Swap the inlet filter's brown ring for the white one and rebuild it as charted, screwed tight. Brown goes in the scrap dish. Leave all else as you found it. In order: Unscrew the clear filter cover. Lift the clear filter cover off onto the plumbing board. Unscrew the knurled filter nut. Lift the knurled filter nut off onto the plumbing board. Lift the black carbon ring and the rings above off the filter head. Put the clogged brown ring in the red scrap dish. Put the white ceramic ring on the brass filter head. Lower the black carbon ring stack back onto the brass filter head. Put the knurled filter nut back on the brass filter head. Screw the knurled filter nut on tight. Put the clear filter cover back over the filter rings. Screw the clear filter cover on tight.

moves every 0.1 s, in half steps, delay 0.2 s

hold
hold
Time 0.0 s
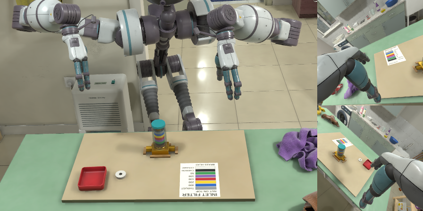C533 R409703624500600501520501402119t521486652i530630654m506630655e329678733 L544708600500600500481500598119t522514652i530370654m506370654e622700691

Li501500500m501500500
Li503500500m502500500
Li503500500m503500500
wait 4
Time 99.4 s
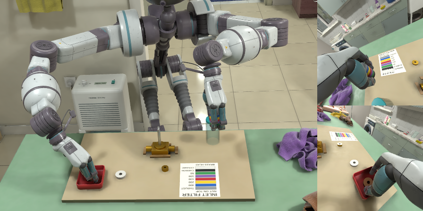C533 R414765552518597514561500421030t521523654i522591655m509554592e359699672 L530731574501600499478501597029t521467653i533419654m509416654e606695681

R500468500
R500484500
R500494500
hold
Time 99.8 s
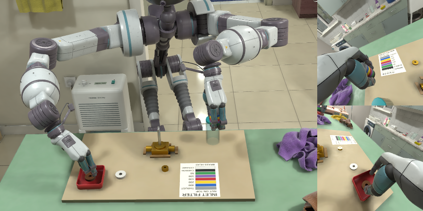C533 R414757552518597513561499421029t521524654i522591655m509554592e359697672 L530731574501600499478501597029t521467653i533419654m509416654e606695681

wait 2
Rt500497500i499506501
Rt500485502i499518502
Rt500472500i500530499
Rt501469498i501529497
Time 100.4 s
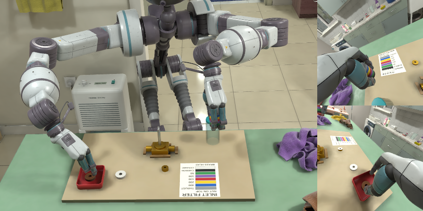C533 R414757552518597514561500421032t521522654i521595656m509554592e359696672 L530731574501600499478501597029t521467653i533419654m509416654e606695681

Rt501478496i501519496
hold
hold
hold
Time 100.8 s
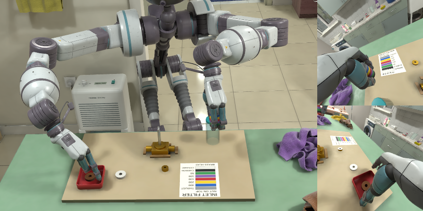C533 R414757552518597514561500421083t522488652i522628653m509554592e359696672 L530731574501600499478501597029t521467653i533419654m509416654e606695681

R512500501500498500500t500506501i500492502
R528500502500496500500t500509502i500488502
R549500506t500511501i500487501
R562500506500496500500t500511500i500489500
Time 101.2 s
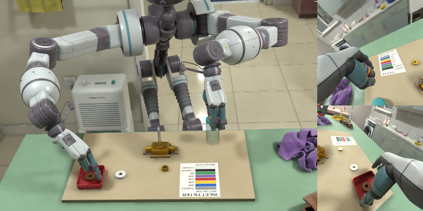C533 R415757552518597514562499421079t522490652i522624654m509554592e359696672 L530731574501600499478501597029t521467653i533419654m509416654e606695681

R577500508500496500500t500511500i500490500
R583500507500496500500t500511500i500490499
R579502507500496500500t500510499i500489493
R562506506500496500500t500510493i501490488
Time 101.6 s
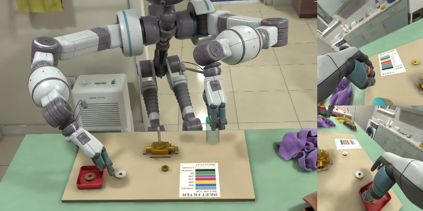C533 R429757553518597514564500423057t522505653i522609654m509554592e362695670 L530731574501600499478501597029t521467653i533419654m509416654e606695681

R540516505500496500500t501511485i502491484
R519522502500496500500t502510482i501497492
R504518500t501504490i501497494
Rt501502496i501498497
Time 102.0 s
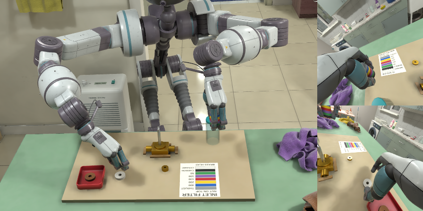C533 R441759555517597515566500425034t523520642i524594639m509554592e366693667 L530731574501600499478501597029t521467653i533419654m509416654e606695681

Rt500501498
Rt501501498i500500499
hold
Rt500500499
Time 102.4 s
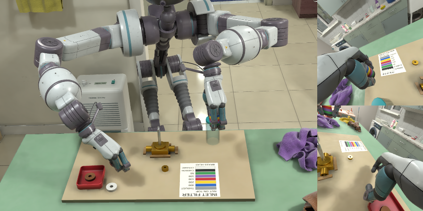C533 R441760555517597515567500426029t524524634i525592635m509554592e366694666 L530731574501600499478501597029t521467653i533419654m509416654e606695681

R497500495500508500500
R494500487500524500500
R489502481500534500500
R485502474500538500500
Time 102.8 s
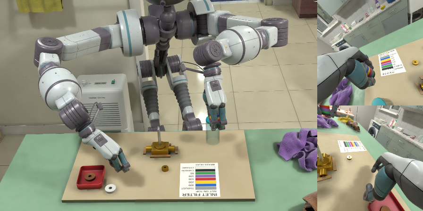C533 R440760554518597514564500423029t524524633i524592635m509554592e366694667 L530731574501600499478501597029t521467653i533419654m509416654e606695681

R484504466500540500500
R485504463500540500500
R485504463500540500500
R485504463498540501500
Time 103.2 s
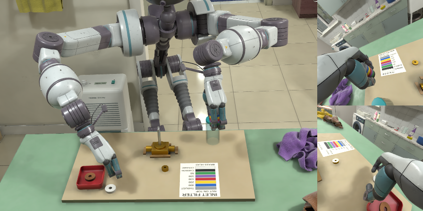C533 R437761548521597510540500408029t524524633i524592635m509554592e367689668 L530731574501600499478501597029t521467653i533419654m509416654e606695681

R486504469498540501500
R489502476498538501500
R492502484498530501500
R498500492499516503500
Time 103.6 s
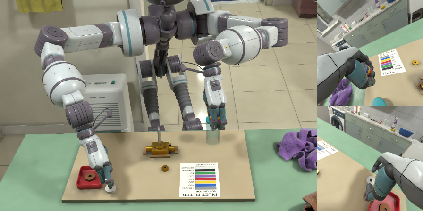C533 R434762540523597503513500401029t524524633i524592635m509554592e372682666 L530731574501600499478501597029t521467653i533419654m509416654e606695681

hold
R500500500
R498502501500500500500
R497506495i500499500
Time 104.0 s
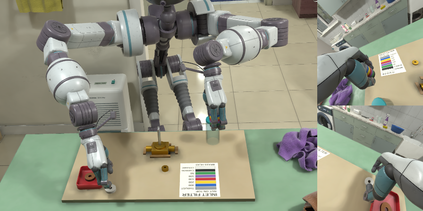C533 R434762539523597501502500400029t524524633i524592635m509554592e376677666 L530731574501600499478501597029t521467653i533419654m509416654e606695681

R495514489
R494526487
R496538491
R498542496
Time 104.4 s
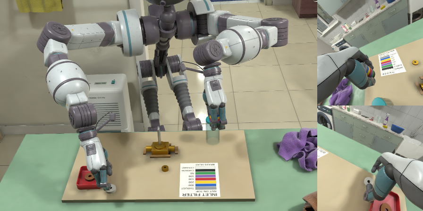C533 R433764537523597501502500400029t524524633i525592635m509554592e376678665 L530731574501600499478501597029t521467653i533419654m509416654e606695681

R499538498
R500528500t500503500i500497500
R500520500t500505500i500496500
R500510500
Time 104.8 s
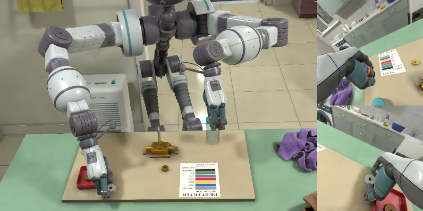C533 R433772536523597501502500400028t524524633i525591635m509554592e377682663 L530731574501600499478501597029t521467653i533419654m509416654e606695681

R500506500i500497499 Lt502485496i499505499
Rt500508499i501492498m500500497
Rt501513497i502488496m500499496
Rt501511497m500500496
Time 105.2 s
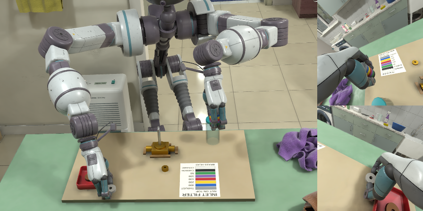C533 R433773537523597501502500400022t524528633i525587634m509554592e377683662 L530731574501600499478501597029t522467653i533418654m509416654e606695681

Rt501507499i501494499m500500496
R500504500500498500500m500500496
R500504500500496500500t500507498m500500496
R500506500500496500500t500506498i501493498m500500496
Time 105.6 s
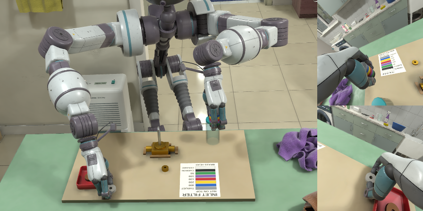C533 R433773536523597501503500400018t525531633i526584634m509554587e377683662 L530731574501600499478501597029t523466653i533418654m509416654e606695681

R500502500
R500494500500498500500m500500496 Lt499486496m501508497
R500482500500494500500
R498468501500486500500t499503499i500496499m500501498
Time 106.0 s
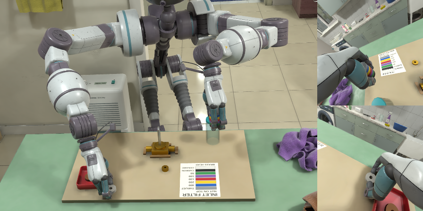C533 R433773536523597501505500400017t525532633i526584635m509554582e376684662 L530731574501600499478501597029t523466653i533418654m509416654e606695681

R507458510500482500500t499501500i500499500m500502499
R523454525500480500500
R543450544500478500500t500504499i501496499
R558450561500478500500
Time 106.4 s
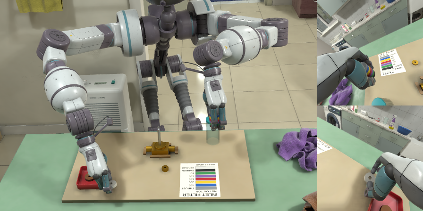C533 R434766538522597504514500401017t525532633i526583635m509556579e374685664 L530731574501600499478501597029t522466653i533418654m510416654e606695681

R564450569500480500500i501495499
R565452573500480500500t500505498
R565452571502478499500t500506498i501494498
R566452570502478499500t500507497i501493497
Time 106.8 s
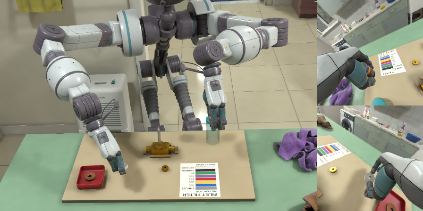C533 R445756550521598506529500404017t525532633i526583635m509556579e370680668 L530731574501600499478501597029t522466653i533418654m510416654e606695681

R567454572502478499500t500508497i501492497
R567452572502478499500
R567454572502478499500
R568460574502480499500
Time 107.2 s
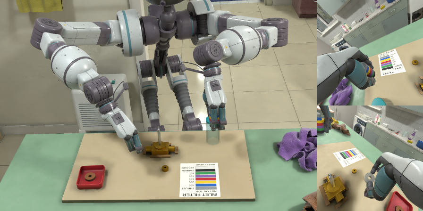C533 R459747565520598509543499410017t525532633i526583635m509556579e367675673 L530731574501600499478501597029t522466653i533418654m510416654e606695681

R567472572502480499500
R563484568502478499500
R550500554502478499500
R532512536502478499500
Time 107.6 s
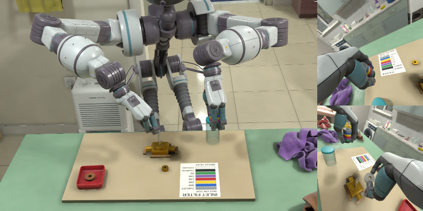C533 R472739581518598512556500417017t525532633i526583635m509556579e366671676 L530731574501600499478501597029t522466653i533418654m510416654e606695681

R517516516502484499500
Ri501493497
R502502499501498497500t500505498i501495498m500500499
Rt500504499i501496499
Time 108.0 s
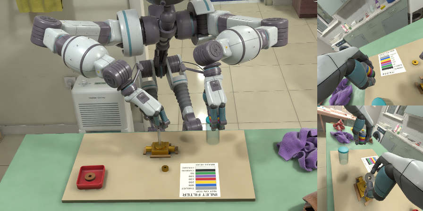C533 R478741587516598515566500425017t525532633i526583635m509556579e367672674 L530731574501600499478501597029t522466653i533418654m510416654e606695681

Rm500500501
R499502498
R497504495
R497508495
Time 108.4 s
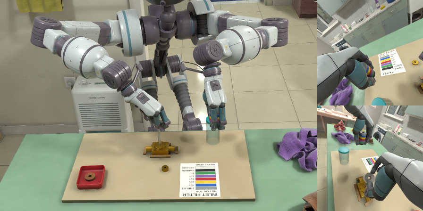C533 R478741587517597515567500426017t525532634i526583635m509556579e367673674 L530731574501600499478501597029t522466653i533418654m510416654e606695681

R498510496
R499512498
R500510500
R500512500
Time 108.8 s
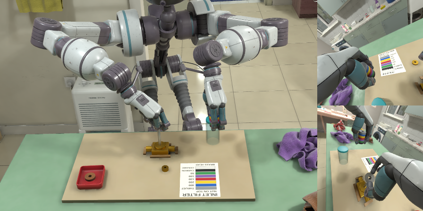C533 R478743586517597515567500425017t525532634i526583635m509556580e367674674 L530731574501600499478501597029t522466653i533418654m510416654e606695681

R500512500
R500512500
R501510502
R501508502
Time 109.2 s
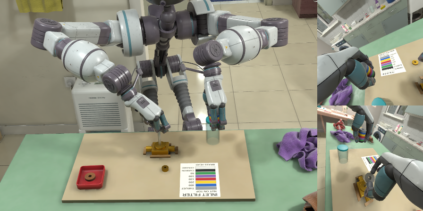C533 R478745586517597515567500426017t525532634i526583635m509556580e367675673 L530731574501600499478501597029t522466653i533418654m510416654e606695681

Rt500505498
Rt500504498m500500499
hold
hold
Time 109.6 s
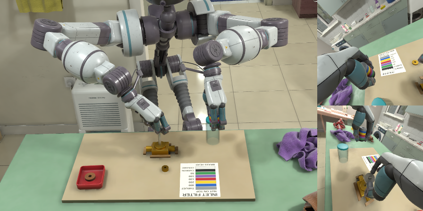C533 R478747586517597515567500426017t524532634i526583635m509556580e367675673 L530731574501600499478501597029t522466653i533418654m510416654e606695681

R500512500m500499501
R500526500
R500542500
R500548500
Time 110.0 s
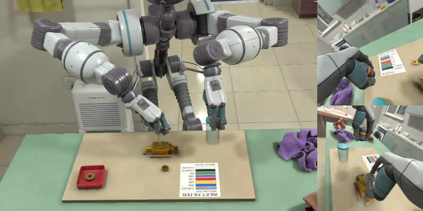C533 R478748587517597515567500425017t524532633i526583635m509555579e367675673 L530731574501600499478501597029t522466653i533418654m510416654e606695681

R500552500m500501499
R500550500
R500540500 Lt501486497m499509497
R500530500t500503499i500497499
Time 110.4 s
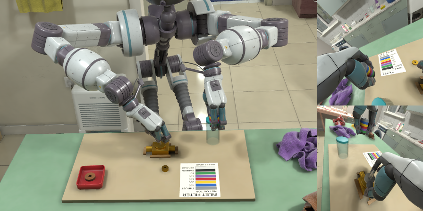C533 R478758587517597515567500426017t524532633i526583635m509556579e367679671 L530731574501600499478501597029t522466653i533418654m510416654e606695681

R500520500t500501500i500499500
R500514500t500499500i500501500
hold
Rt500498500
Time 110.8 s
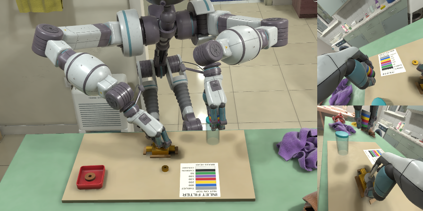C533 R478763587517597515567500426017t524532633i526584636m509556579e367681670 L530731574501600499478501597029t522466653i533418654m509416654e606695681

Ri500501500
Rt500496500i500503500
Rt500492501i499508499m500499504
Rm500498509
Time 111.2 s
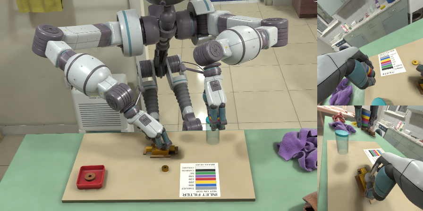C533 R478764586517597515567500426020t524530633i526586636m509556579e368681670 L530731574501600499478501597029t522466653i533418654m509416654e606695681

Rt500497500m500498509
Rm500500507
R500498500m500500505
R500492500
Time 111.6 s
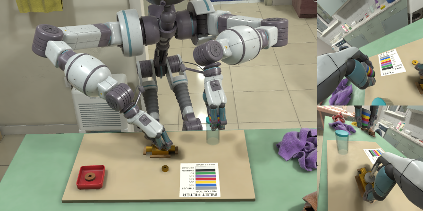C533 R478764586517597515567500426030t524523634i525593635m509554588e368681670 L530731574501600499478501597029t522466653i533418654m509416654e606695681

R500482500m499500502
R500470500
R500450500
R500430500m500500501
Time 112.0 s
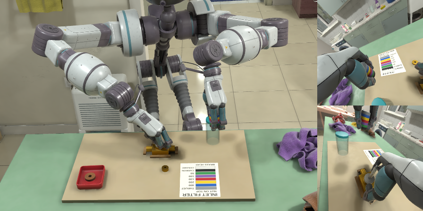C533 R478762586517597515567500426030t524524633i525593635m508554592e367681670 L530731574501600499478501597029t522466653i533418654m509416654e606695681

R501410502501504502500
R499398503501508502500
R492392502500510500500 L491500504t499486497
R481396502500510500500 L478500506
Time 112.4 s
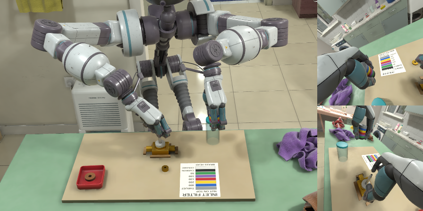C533 R478747587517597515565500424030t524524633i525593635m508554593e367676673 L530731574501600499478501597029t522466653i533418654m509416654e606695681

R451420503500512500500 L460500510
R421448506500512500500 L448498511
R398478508502510499500 L434498515e467492482
R391492507500510500500 L421498520e458490478
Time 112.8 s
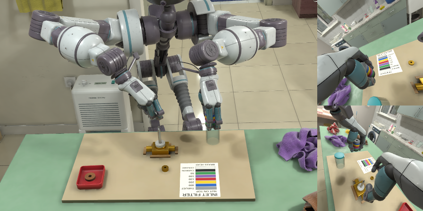C533 R471728587518597513559500419030t524524633i525593635m508554593e365668679 L525731576501600499477501597029t521467653i533418654m509416654e604695679

R391500507500510500500 L415500520e452488478
R392500509501510502500e442538551 L409502523e447488476
R392500509501510502500 L407500524e442490476
R391504507501512502500 L408502526e441492477
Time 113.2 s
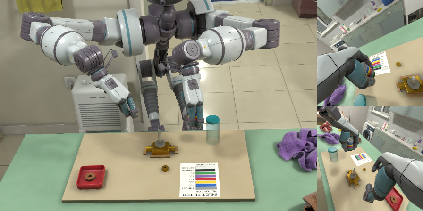C533 R449726588520597511553499415030t524524633i525593635m508554593e352673690 L508731579501600499478501597029t521467653i533418654m509416654e596693675

R392498506500512500500 L411496522e441492479
R392500509500510500500e474518530 L419500520e442492481
R400498508501510502500e463536544 L429498518e448490487
R411502509501512502500 L441504517
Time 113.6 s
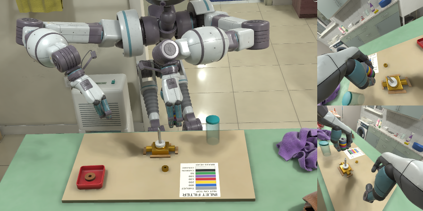C533 R427726589521597510546499411030t524524633i525593635m508554593e341682700 L490731584501600499477501597029t521467653i533418654m509416654e584691670

R429502505500512500500 L458506509
R453498502500510500500 L474514506
R477500502501506502500 L490520502
R494500501 L498522501
